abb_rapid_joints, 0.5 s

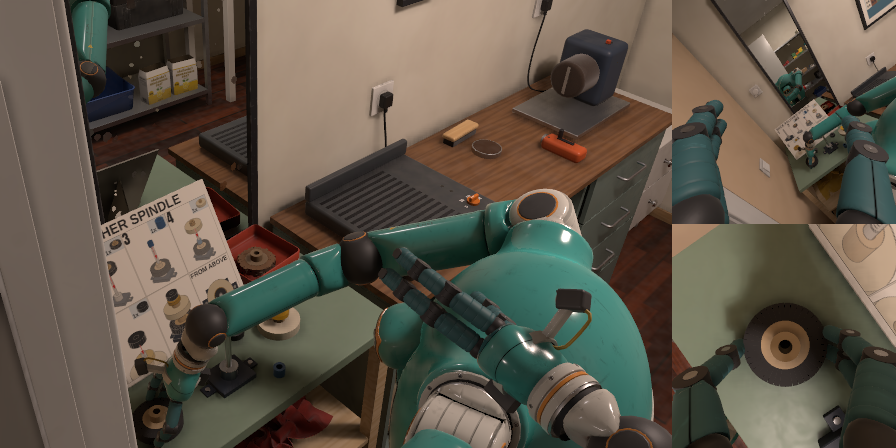R joints 76 2 -64 55 51 -65 115, 535 162 20, 32 26 -91, 66 -75 2, 82, tips 0 -50 145, 12 50 147, -12 50 146. L joints 5 97 128 132 -48 92 -69, 51 248 616, 86 -51 -1, -41 -68 -61, 126, tips 0 75 145, 12 -74 147, -12 -74 147. Torso joints 486. Base. Camera -81 789 1085, 34 -73 -59, -88 -46 6
T_ROB_R: MoveAbsJ [75.7,2.3,-64.0,55.2,51.4,-64.9,115.0], vmax, fine, tool0;
T_ROB_R: g_MoveTo 82.4;
T_ROB_R: Set_thumb [0.0,-49.7,145.3];
T_ROB_R: Set_index [11.5,49.6,146.5];
T_ROB_R: Set_middle [-11.5,49.9,145.9];
T_ROB_L: MoveAbsJ [5.2,97.1,127.7,131.6,-47.9,92.0,-69.0], vmax, fine, tool0;
T_ROB_L: g_MoveTo 126.1;
T_ROB_L: Set_thumb [0.0,75.1,145.5];
T_ROB_L: Set_index [11.5,-74.1,146.5];
T_ROB_L: Set_middle [-11.5,-74.1,146.5];
Set_torso [486.3];
Set_base [0.0,0.0,0.0];

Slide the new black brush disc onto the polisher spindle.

T_ROB_R: MoveAbsJ [76.5,5.0,-62.4,60.5,52.1,-68.4,116.4], vmax, fine, tool0;
T_ROB_R: g_MoveTo 67.4;
T_ROB_R: Set_thumb [0.0,-39.2,145.2];
T_ROB_R: Set_index [11.5,39.4,146.5];
T_ROB_R: Set_middle [-11.5,38.8,146.1];
Set_base [-0.2,0.1,0.0];
